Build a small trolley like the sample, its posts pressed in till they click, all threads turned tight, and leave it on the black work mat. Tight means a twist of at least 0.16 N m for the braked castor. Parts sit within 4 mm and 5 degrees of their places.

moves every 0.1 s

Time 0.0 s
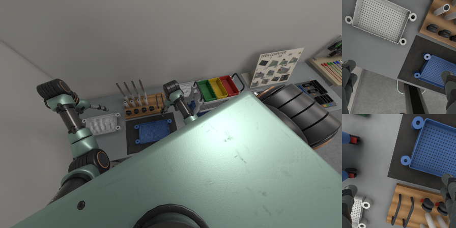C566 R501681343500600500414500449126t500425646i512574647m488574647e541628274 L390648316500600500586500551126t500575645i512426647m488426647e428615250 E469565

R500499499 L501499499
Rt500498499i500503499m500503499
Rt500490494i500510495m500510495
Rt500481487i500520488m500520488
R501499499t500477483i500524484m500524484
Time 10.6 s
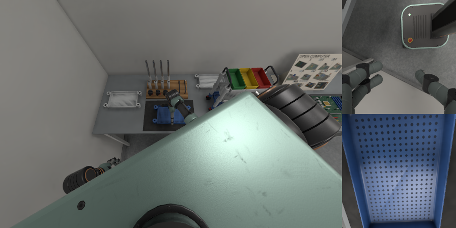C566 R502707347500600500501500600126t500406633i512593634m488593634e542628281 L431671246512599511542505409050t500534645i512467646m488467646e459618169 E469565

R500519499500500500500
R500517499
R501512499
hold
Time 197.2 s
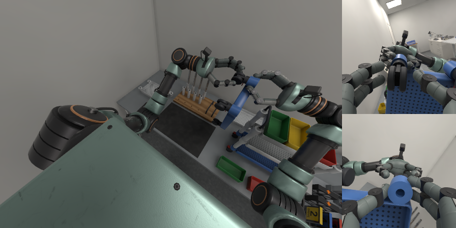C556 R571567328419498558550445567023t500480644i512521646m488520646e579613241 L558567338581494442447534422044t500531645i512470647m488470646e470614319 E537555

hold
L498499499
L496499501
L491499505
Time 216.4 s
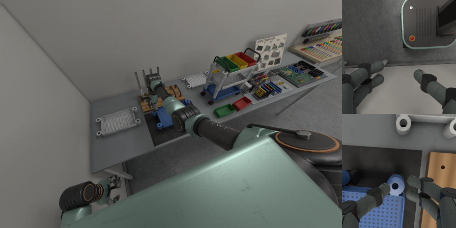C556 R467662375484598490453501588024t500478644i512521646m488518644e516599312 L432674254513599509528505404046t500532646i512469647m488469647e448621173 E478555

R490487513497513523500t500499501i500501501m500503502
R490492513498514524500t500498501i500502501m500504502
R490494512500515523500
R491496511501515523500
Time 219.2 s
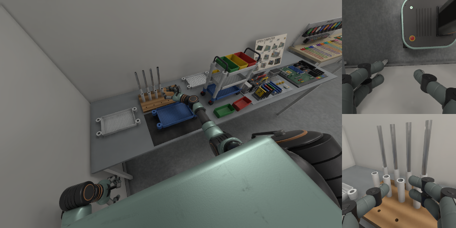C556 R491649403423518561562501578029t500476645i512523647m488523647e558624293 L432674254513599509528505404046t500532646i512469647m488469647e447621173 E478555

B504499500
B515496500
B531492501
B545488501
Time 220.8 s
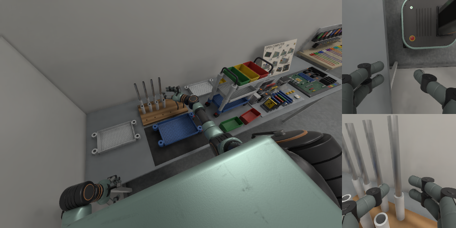C556 R491649403423518561562501578029t500476645i512523647m488523647e558624292 L432674254513599509528505404046t500532646i512469647m488469647e447621172 E478555

hold
hold
hold
R498498501
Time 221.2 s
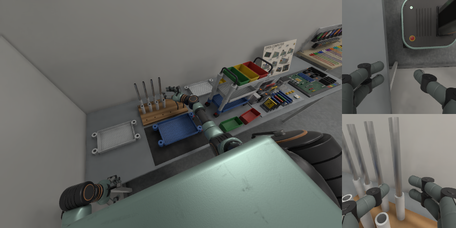C556 R491649403423518561562501578029t500476645i512523647m488523647e558624293 L432674254513599509528505404046t500532646i512469647m488469647e447621173 E478555

R496497501501499500500
hold
hold
hold
R495499502
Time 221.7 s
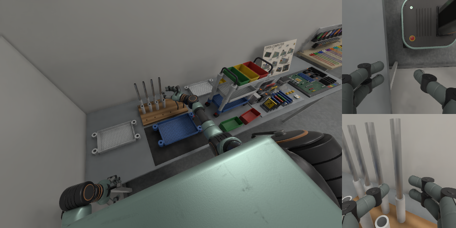C556 R489648404422518560561500579029t500476645i512523647m488523647e557624293 L432674254513599509528505404046t500532646i512469647m488469647e447621173 E478555

R490500506
R486501509
R485502510
R487502509
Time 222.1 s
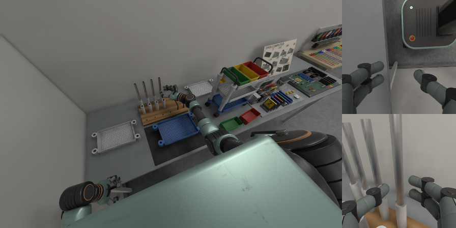C556 R485649407422517560561500579029t500476645i512523647m488523647e552622297 L432674254513599509528505404046t500532646i512469647m488469647e447621173 E478555

R490501508
R494500504
hold
hold
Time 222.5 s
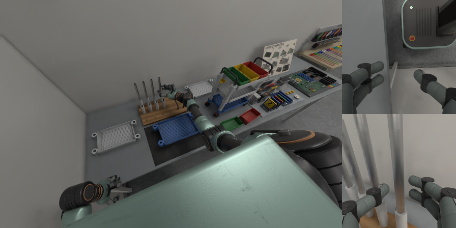C556 R482650409422517560561500579029t500476645i512523647m488523647e549620300 L432674254513599509528505404046t500532646i512469647m488469647e447621173 E478555

Rt500503500i500496500m500496500
Rt500504500i500495500m500495500
Rt500504500i500495500
Rt500504500i500495500m500495500
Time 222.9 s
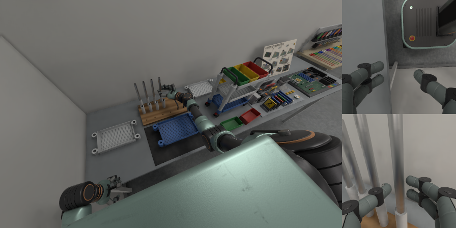C556 R482650409422518560561500579021t500480645i512518647m488519647e549620300 L432674254513599509528505404046t500532646i512469647m488469647e447621173 E478555

Rt500504500i500495500m500495500
Rt500504500i500495500m500495500
Rt500504500i500495500m500495500
Rt500504500i500495500m500495500
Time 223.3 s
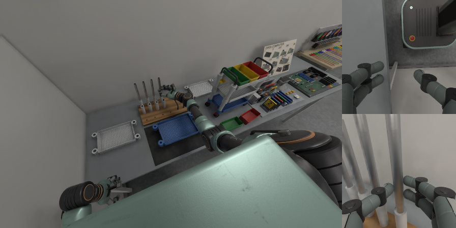C556 R482650409422518560561500579013t500484645i512514647m488514647e549620300 L432674254513599509528505404046t500532646i512469647m488469647e447621173 E478555

Rt500499500i500499500m500495500
Rt500507497i500494497m500495497
Rt500522489i500483492m500485492
Rt500534480i500474487m500476487
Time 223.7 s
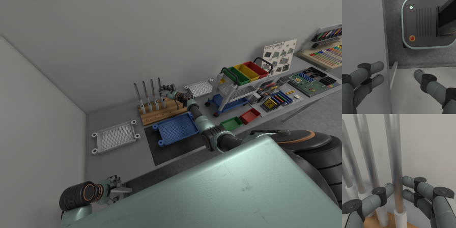C556 R482650409422518560561500579009t500485645i512512646m488511646e549620300 L432674254513599509528505404046t500532646i512469647m488469647e447621173 E478555

Rt500535477i500473485m500474486
Rt500534478i500472485m500474486
hold
hold
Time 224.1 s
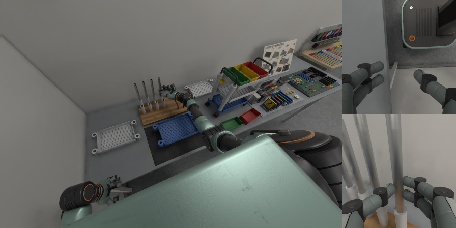C556 R482650409422518560561500579008t500487644i512512646m488511646e549620300 L432674254513599509528505404046t500532646i512469647m488469647e447621173 E478555

R501489499
R503478499501500499500
R512467497503497497500
R522463494505493496500
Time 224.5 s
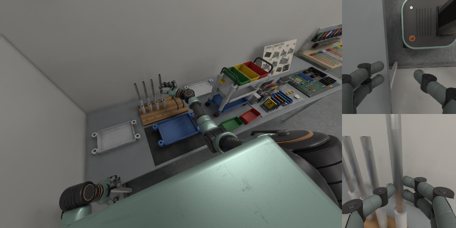C556 R485641409421518559559497580007t500487644i512512646m488511646e552621299 L432674254513599509528505404046t500532646i512469647m488469647e448621173 E478555

R530461487505490494500
R532462480504489494500
R527467468503489495500
R517473459501490496500
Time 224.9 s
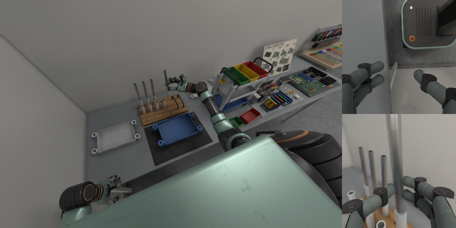C556 R495628401416522549548489587007t500487644i512512646m488511646e567621296 L432674254513599509528505404046t500532646i512469647m488469647e447621172 E478555

R505480451500490498500
R495486450499490500500
R486492450499490502500
R481495450498491502500
